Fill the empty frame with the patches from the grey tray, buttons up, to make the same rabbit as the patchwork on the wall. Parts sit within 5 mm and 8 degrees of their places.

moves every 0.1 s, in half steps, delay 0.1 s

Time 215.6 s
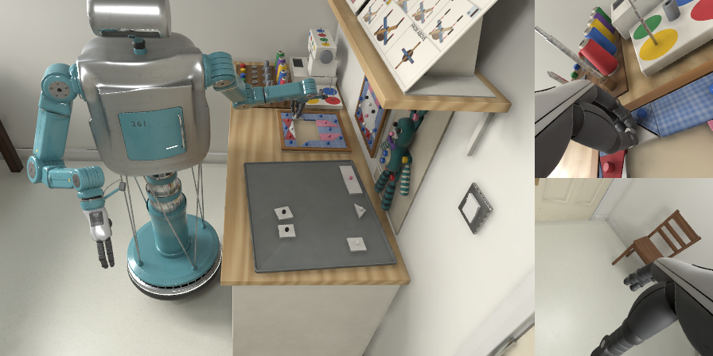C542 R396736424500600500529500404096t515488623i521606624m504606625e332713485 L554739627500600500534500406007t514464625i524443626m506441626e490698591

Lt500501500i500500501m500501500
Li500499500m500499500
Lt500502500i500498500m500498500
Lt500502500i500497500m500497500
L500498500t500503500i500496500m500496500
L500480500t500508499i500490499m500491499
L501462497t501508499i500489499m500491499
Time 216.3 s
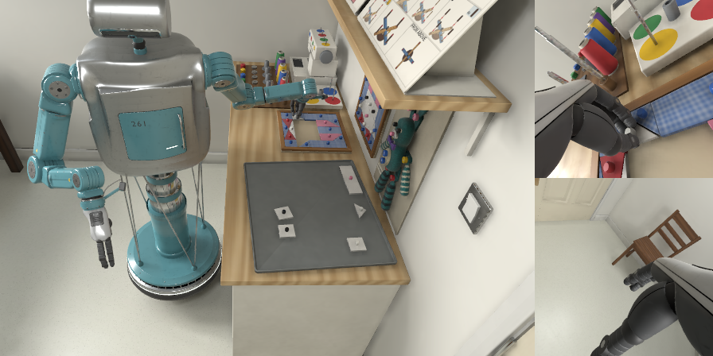C542 R396736424500600500529500404096t515488623i521606624m504606625e332713485 L553739627499600500534500406014t514467625i524440626m506438626e490698591

L508460479500510500500i500493500m500495500
L516468455500524500500i500498500
L526480424500542500500t500501500m500501500e487502502
L533486400500556500500i500501500e487504502
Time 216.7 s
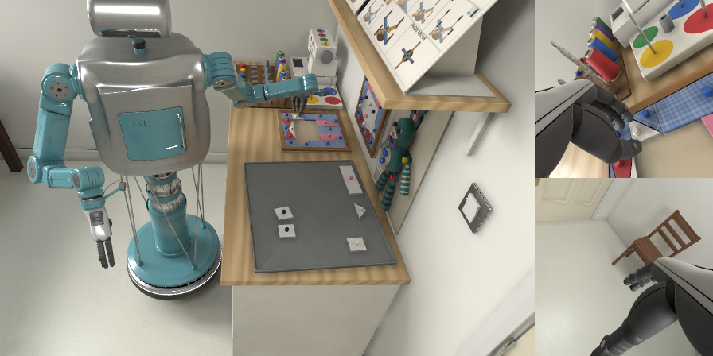C542 R396736424500600500529500404096t515488623i521606624m504606625e332713485 L555732622500600500526500403028t515474624i524431625m506431626e490697592

L535490388500562500500e495506498
L538492385498564501500e502504495
L540494384498564501500e509500496
L538496385498564501500e516498497
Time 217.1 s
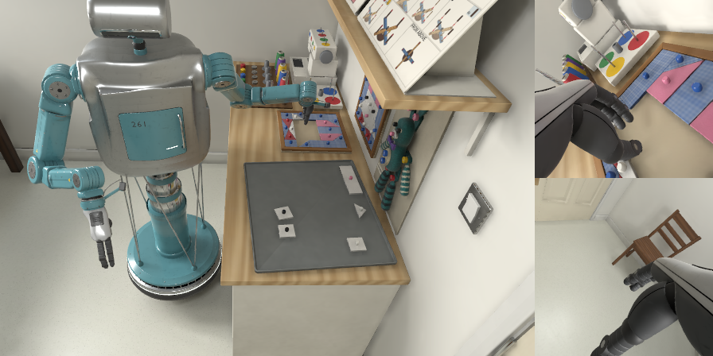C542 R396736424500600500529500404096t515488623i521606624m504606625e332713485 L562729600500600501484501401028t515475624i524432625m506432625e489698592

L536496385497564499500e521498497
L538496385497564499500e526496494
L539496386498564501500e534492493
L539498386500562500500e540490490
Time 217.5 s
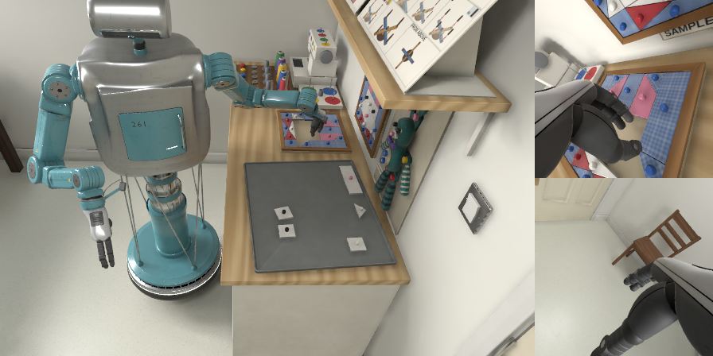C542 R396736424500600500529500404096t515488623i521606624m504606625e332714485 L570728576500600500441500419028t515475624i524432625m506432625e494697591

L539500386499562498500e543490488
L538500385497564499500e547488487
L539500386498564501500e550486483
L539500386498562501500e553484477
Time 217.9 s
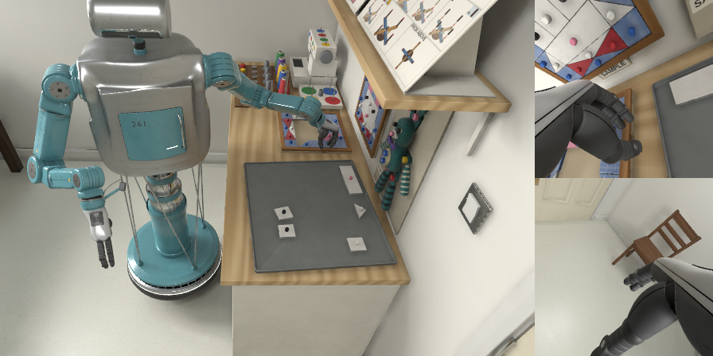C542 R396736424500600500529500404096t515488623i521606624m504606625e332714485 L578728551500600501411500454028t515475624i524432625m506432625e503695588

L539502386497562499500e556480473
L539504386497564499500
L539504386497564499500
L539504386498564501500
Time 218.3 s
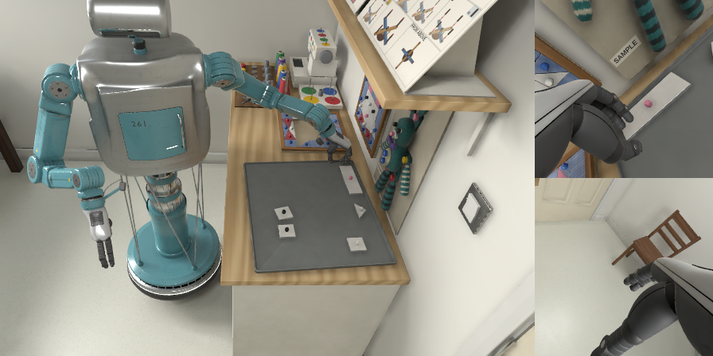C542 R396736424500600500529500404096t515488623i521606624m504606625e332713485 L586729527500600501400500499028t515475624i524432625m506432625e515691583

L539504386500564500500
L538506385497564499500
L538508385497562499500
L540510388497560499500
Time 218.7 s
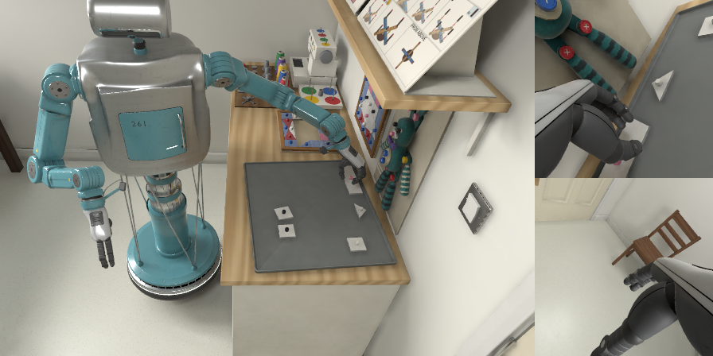C542 R396736424500600500529500404096t515488623i521606624m504606625e332713485 L595731500499600501413499550028t515475624i524432625m506432625e532682568

L537512405497552499500
L531516426497542499500
L520520453497528499500
L510518475497514499500
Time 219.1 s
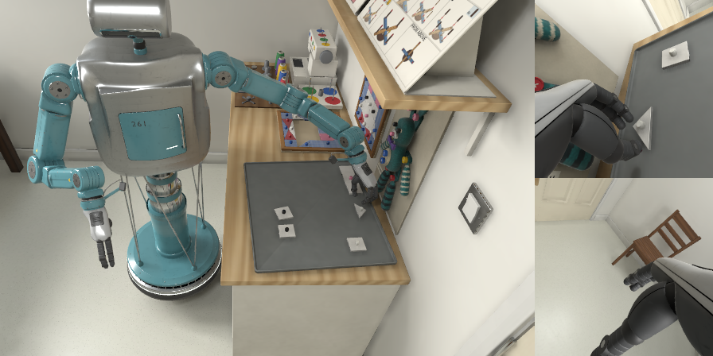C542 R396736424500600500529500404096t515488623i521606624m504606625e332713485 L601733483500600501434499575028t515475624i524432625m506432625e538678555

L505512491
hold
L500500500500500500500
hold
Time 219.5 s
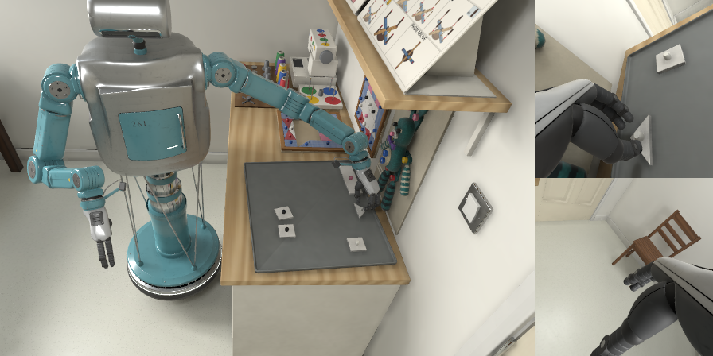C542 R396736424500600500529500404096t515488623i521606624m504606625e332713485 L602736480500600500439500579028t515475624i524432625m506432625e539680551

hold
L500514500t500495500i500505500m500505500
L499528498
L499528498t500495500i500505500m500505500
L500516500t500496500i500505500m500505500
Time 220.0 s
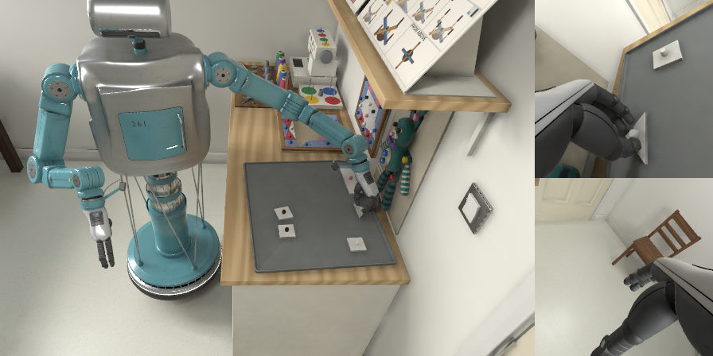C542 R396736424500600500529500404096t515488623i521606624m504606625e332713485 L602739480500600500439500579020t515471624i524436625m506436625e538681550

L500506500t500496500i500505500m500505500
Lt500496500i500505500m500505500
Lt500496500i500506500m500505500
Lt500496500i500506500m500505500
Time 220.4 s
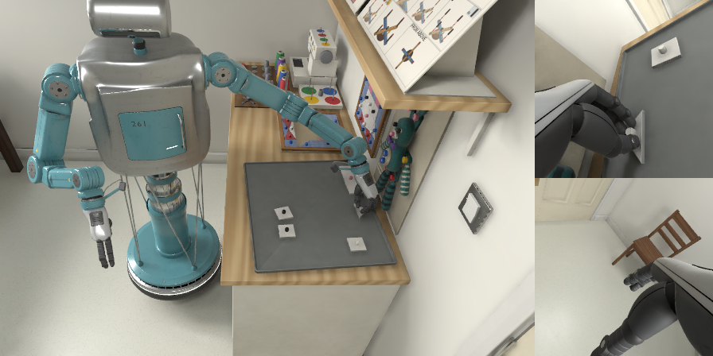C542 R396736424500600500529500404096t515488623i521606624m504606625e332713485 L602741479500600500439500579010t515466624i524442626m506442625e538682549

Lt500501500i500506500m501500500
Lt500496499i499502499m500502499
Lt500493498m500502498
L500500500t501493498
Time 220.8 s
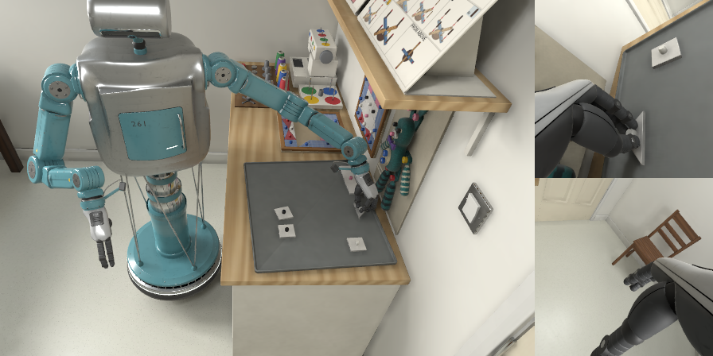C542 R396736424500600500529500404096t515488623i521606624m504606625e332713485 L602740479500600500439500579008t515467625i524445626m506443626e538682549

L500490500t501495498
L498476501t501496499
L497462508500496500500
L494456516500490500500
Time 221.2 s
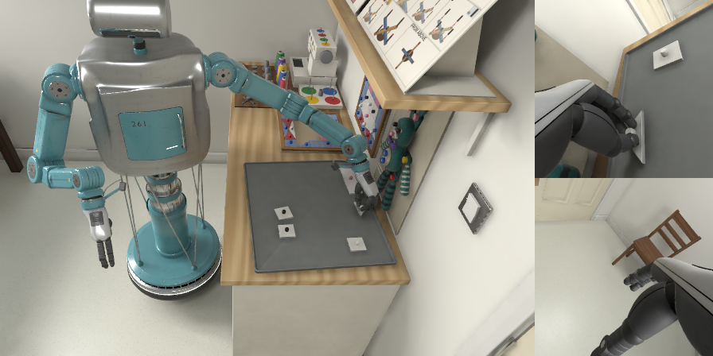C542 R396736424500600500529500404096t515488623i521606624m504606625e332713485 L602737480500600500438500579007t516465624i524444626m506443625e538681550

L485464534500478500500
L474478552501466502500
L462490573501452502500t500496499
L456494589500440500500t500495499
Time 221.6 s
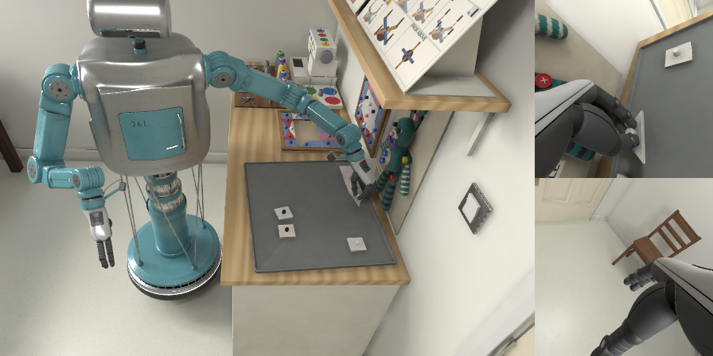C542 R396736424500600500529500404096t515488623i521606624m504606625e332713485 L598731488500600500425500566007t516465624i524444626m506443625e538677561

L454496599500434500500
L455496601500432500500i500503499
L455498601501432502500
L452500600501434502500
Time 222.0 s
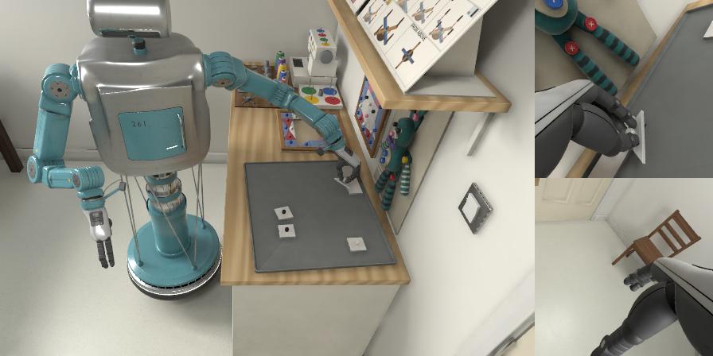C542 R396736424500600500529500404096t515488623i521606624m504606625e332713485 L588729509500600499403501524007t516465625i524444626m506443625e527684576

L452502600501434502500
L452502600501434502500e446526530
L451504598503434501500e450522526
L451504598503434501500e449522520
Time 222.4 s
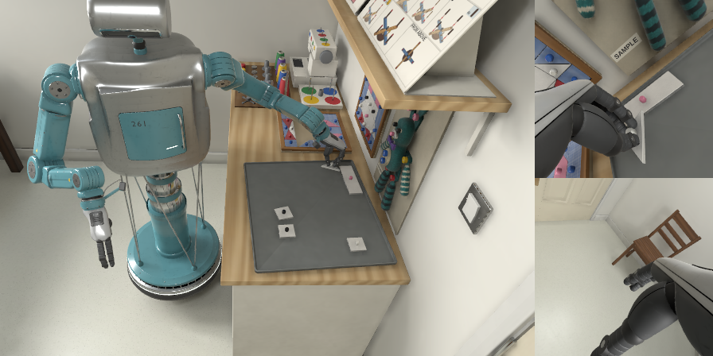C542 R396736424500600500529500404096t515488623i521606624m504606625e332713485 L579729530501600499403501477007t516465625i524444626m506443625e514691584

L451506598502434504500e448524516
L451506598500434504500e449522513
L451506598501434502500e451520510
L451506596501434502500e452520507
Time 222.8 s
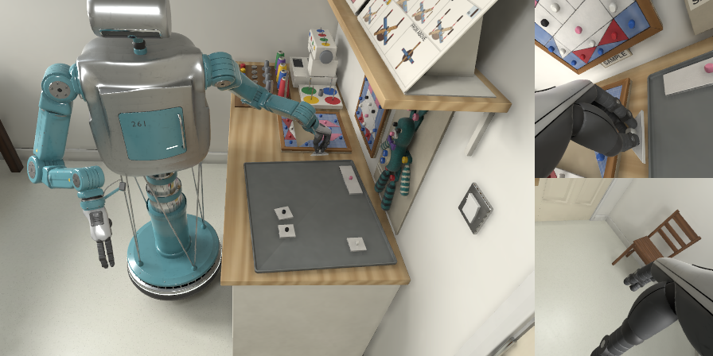C542 R396736424500600500529500404096t515488623i521606624m504606625e332713485 L569729551501600499425500434007t516465625i524444626m506443625e503695588

L451508596502434504500e456512510
L452510596500436504500e479464543
L460512583501444502500e494434563
L467512566501456502500e497442550
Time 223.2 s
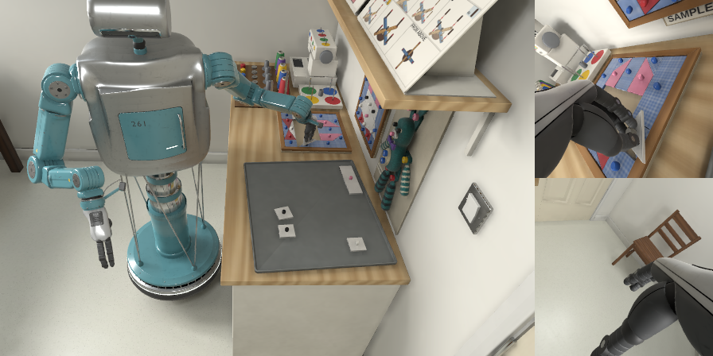C542 R396736424500600500529500404096t515488623i521606624m504606625e332713485 L559730571500600500462500407007t516465625i524444626m506443625e494695593

L479516541501472502500e495474522
L488520521501486502500e494496505
L494514507500494500500e496502500
L498506501
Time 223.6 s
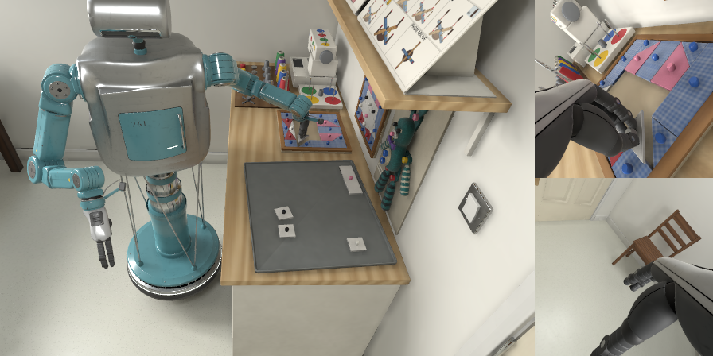C542 R396736424500600500529500404096t515488623i521606624m504606625e332713485 L555733579500600500479500402007t516465625i524444626m506443625e493687600

hold
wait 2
L502508499500504500500
L504516498500508500500
L502522499
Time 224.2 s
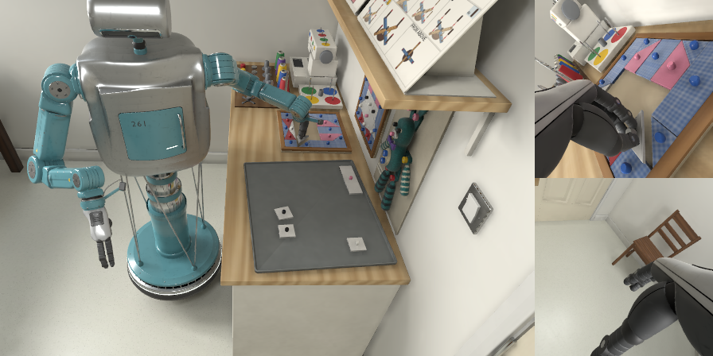C542 R396736424500600500529500404096t515488623i521606624m504606625e332713485 L555734579500600500479500402007t516465625i524444626m506443625e493688600

L499522498
L498516496
L497510493
L497508495
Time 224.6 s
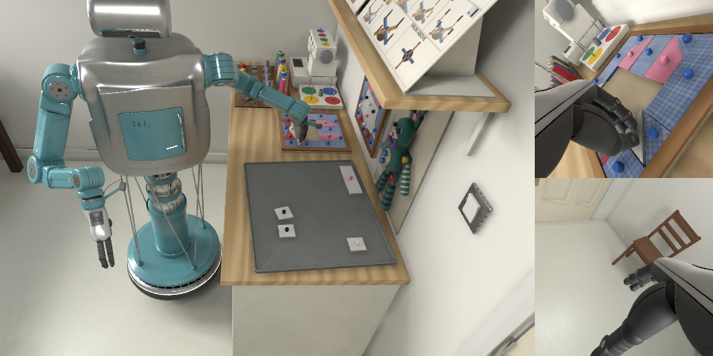C542 R396736424500600500529500404096t515488623i521606624m504606625e332713485 L555738578500600500476500403007t516465625i524444626m506443625e492688599

hold
L500502500
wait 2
Lt500497499i499501500m500501500
Lt500501500i500501500m500501500
L500500500i500499500m500499500
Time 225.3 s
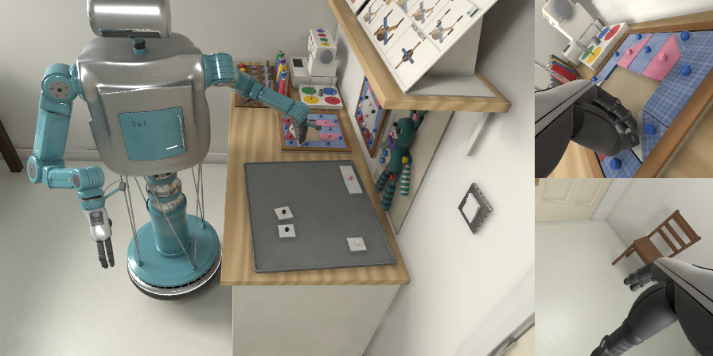C542 R396736424500600500529500404096t515488623i521606624m504606625e332713485 L555739578500600500476500403008t515466625i524444626m506442626e492689599

Lt500502500i500498500m500498500
Lt500502500i500497500m500497500
L500498500t500503500i500496500m500497500
L500480500t500508500i501488500m500492500
L503462496500502500500i500490500
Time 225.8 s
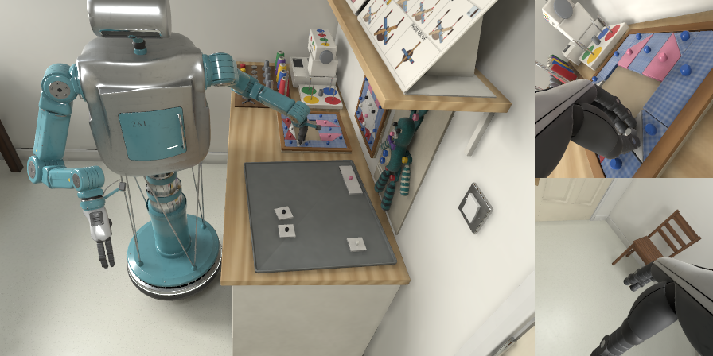C542 R396736424500600500529500404096t515488623i521606624m504606625e332713485 L555739578500600500476500403014t515469625i524441626m506439626e492689599

L516456482500506500500t500505500
L532460460500512500500i499498500e552480493
L556470431500522500500e577482477
L574482409501530502500e591488459
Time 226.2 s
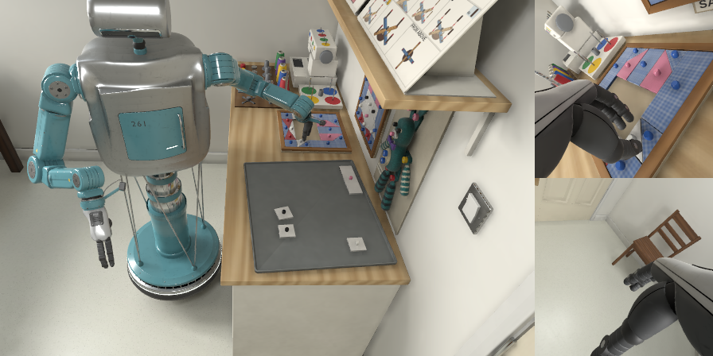C542 R396736424500600500529500404096t515488623i521606624m504606625e332713485 L561730570500600500468500405028t515475625i524432626m506433626e502686597

L582492397500532500500e594488447
L584496396500534500500
L582498397500534500500
L582502397498534501500
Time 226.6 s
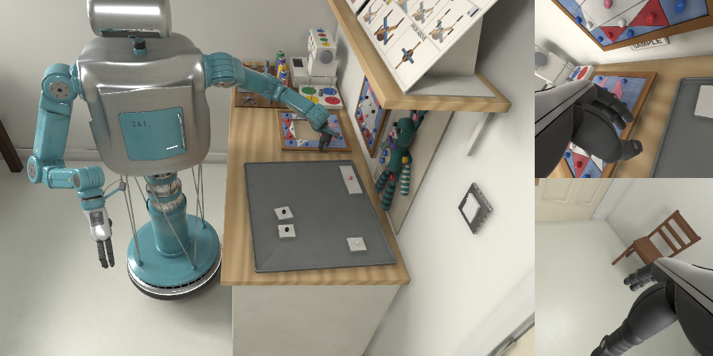C542 R396736424500600500529500404096t515488623i521606624m504606625e332713485 L579728548499600501446500416028t515475625i524432626m506433626e521683584

L582506397497534499500e571472431
L581512400497532499500e566466429
L570522414499528498500t500499500
L556528431499522498500
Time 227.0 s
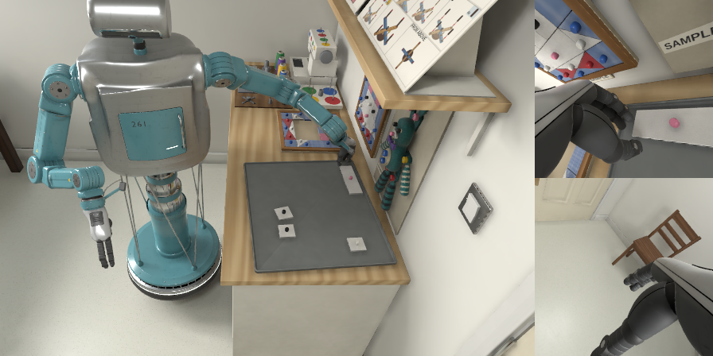C542 R396736424500600500529500404096t515488623i521606624m504606625e332713485 L594730530499600501430500429028t515475625i524432626m506433626e532678573

L535528457497514499500
L518522476497508499500
L505514491
hold
